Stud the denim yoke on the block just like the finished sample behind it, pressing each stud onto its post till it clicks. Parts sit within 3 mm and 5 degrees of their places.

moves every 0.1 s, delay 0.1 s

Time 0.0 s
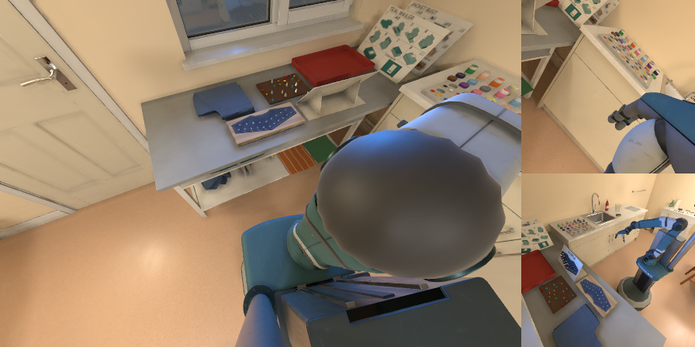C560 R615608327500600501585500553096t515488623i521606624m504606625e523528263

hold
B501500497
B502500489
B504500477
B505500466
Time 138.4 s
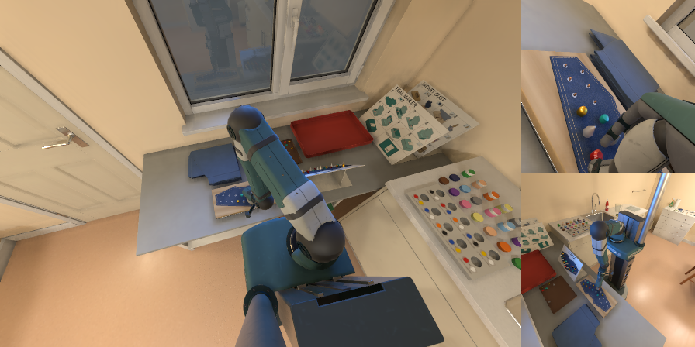C560 R485716339500600500442500582010t515529624i515564625m507544571e492577336

R518485525500509500500m500500502
R525493536500513500500m500500502
R530498543500515500500m500500502
R532499545500515500500
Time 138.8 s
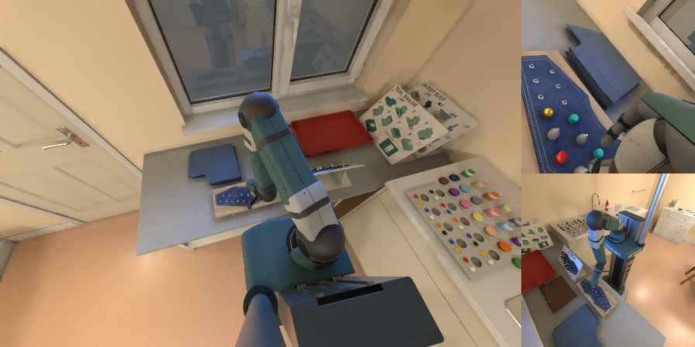C560 R492711350500600499455500590010t515529624i515564625m507544573e504571340

R533500545500514500500
R533500545501512499500
R533500545501511499500
R534500545500511500500
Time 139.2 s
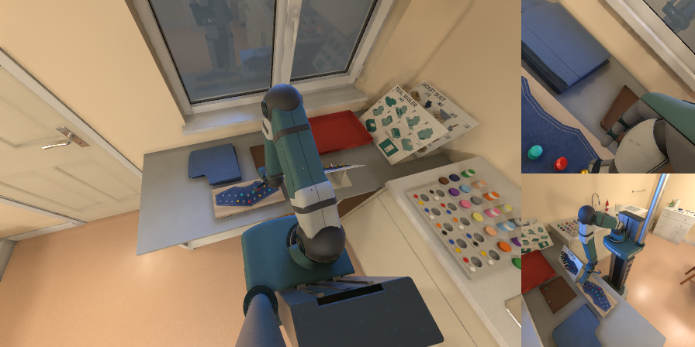C560 R505711369500600500473500596010t515529624i515564625m507544574e518570345

R534500545500511500500
R534499545501510500500
R533499544501509500500
R533499544500508499500
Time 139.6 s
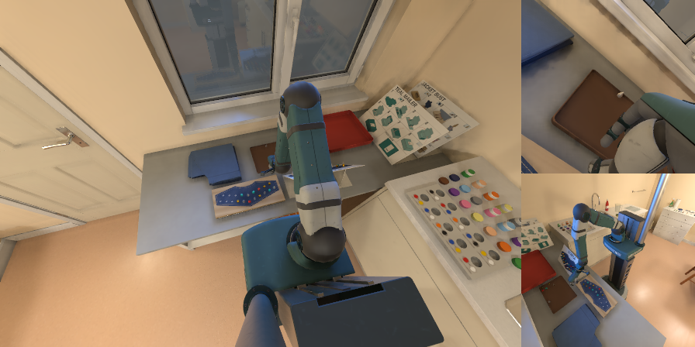C560 R518711388499600500489500599010t515529624i515564625m507544574e528572347

R533500545500507499500
R533500544500507500500
R532500544501507500500
R532500544501506500500
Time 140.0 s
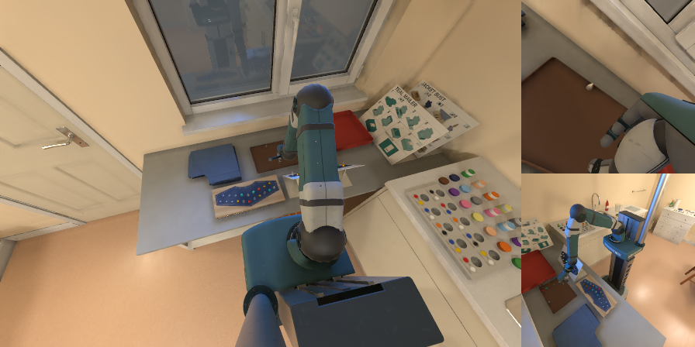C560 R531711407500600499500501600010t515529624i515564625m507544574e537576350

R531505542501506500500
R529512539500505500500
R522516529500503500500
R513516517501502500500
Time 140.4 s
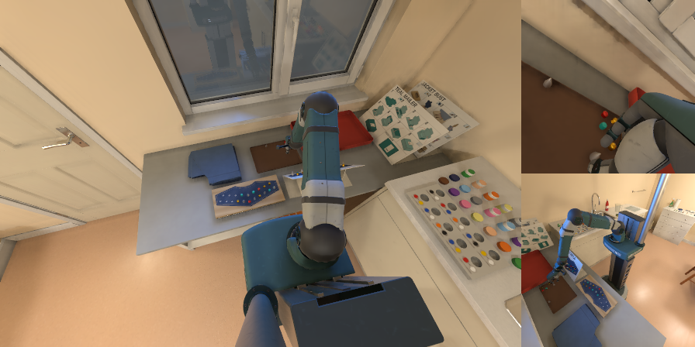C560 R543715424500600499508501600010t515529624i515564625m507544574e543586353

R506512507
hold
hold
hold
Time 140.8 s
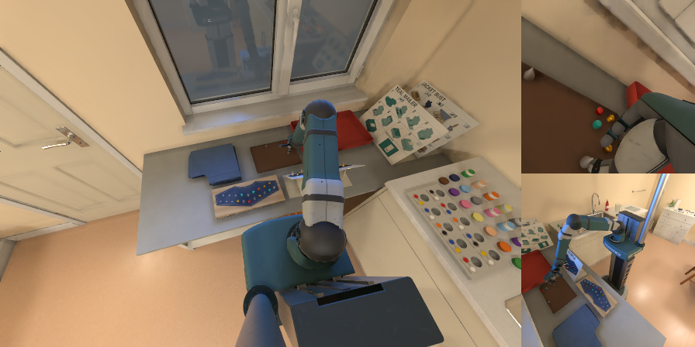C560 R546719427500600500509500600010t515529624i515564625m507544574e543589354

hold
R500508499
R500515499
R500517499
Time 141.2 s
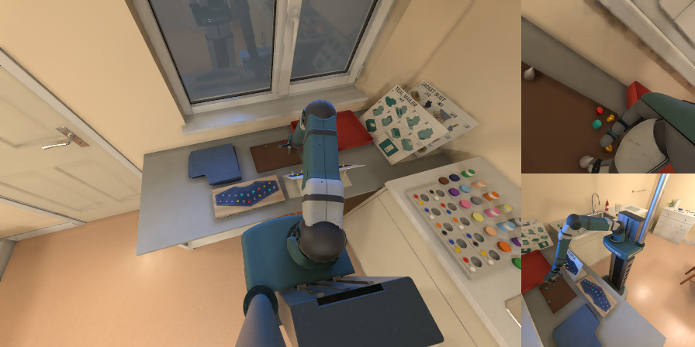C560 R546721427500600500509500600010t515529624i515564625m507544574e543592355

R500514500
R500511499t500504499i500496499m500500499
R500508499t501500500i500499500m499500500
R500505500t500503499i500497499m500500499
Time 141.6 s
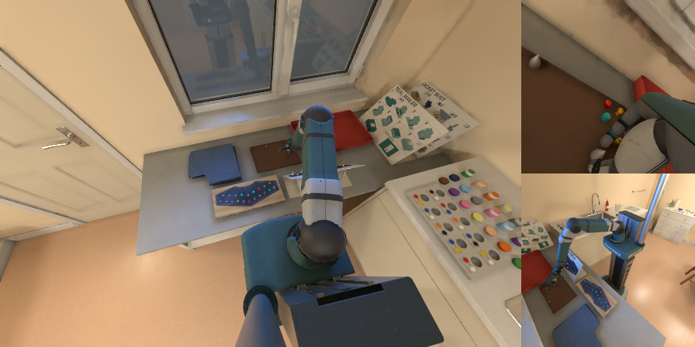C560 R546726427500600500509500600008t515531624i515562625m507544574e544596356

Rt500503499i500497499m500500497
hold
Rt500502500m500500497
Rm500500497
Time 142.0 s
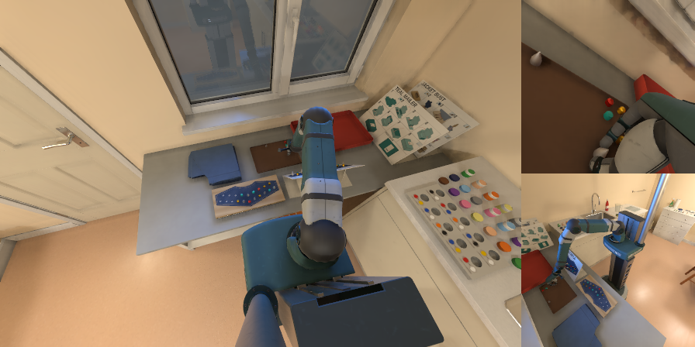C560 R546727427500600500509500600004t515533623i516561624m507544571e543597356

Rm500500497
hold
Rt500501500
hold
hold
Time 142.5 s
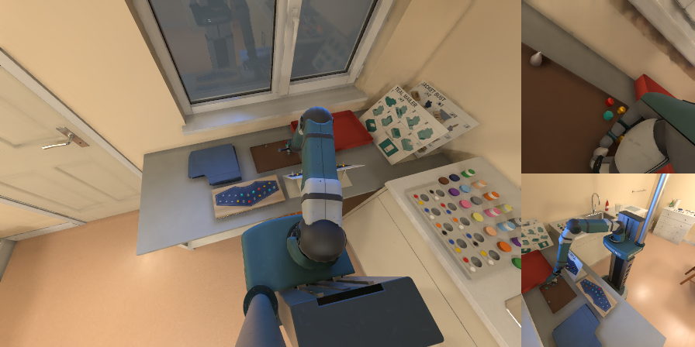C560 R546727427500600500509500600004t515534623i516561624m507544568e543597356

R500499500i500498500
R500496500
R500488500
R499480499t500502500i500498500
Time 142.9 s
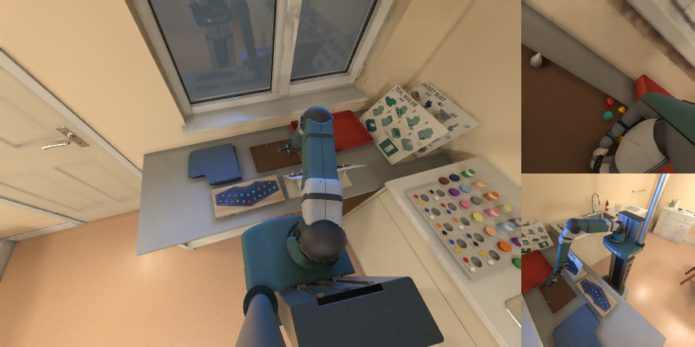C560 R546725427500600500509500600004t515534624i516560625m507544568e543595355

R495474494500499500500
R488471488500498500500
R477475477500496500500t500503499i500497499
R468481468499494500500
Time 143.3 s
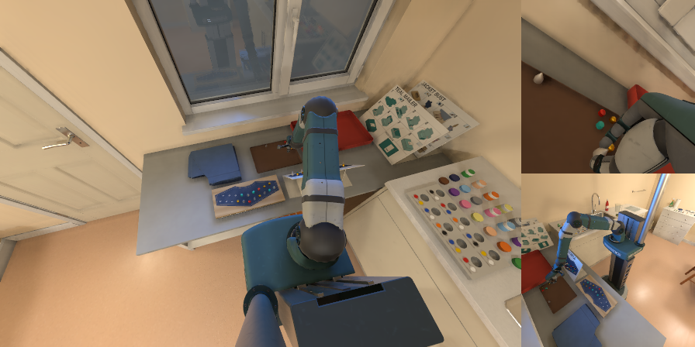C560 R540714421500600501506499600003t515534624i516560625m507544568e541583352

R463490463499492500500
R460496461500492500500
R460500460500492500500
R460500460499491500500
